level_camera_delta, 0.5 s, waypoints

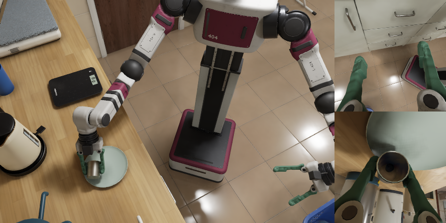R -268 961 392, 4 83 -56, 100 0 7, 44. L 392 900 311, -75 66 -5, -38 -37 85, 100. Camera 1908, 0 83 56, 100 0 0

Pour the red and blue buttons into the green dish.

R500507482475500498487 L500500500
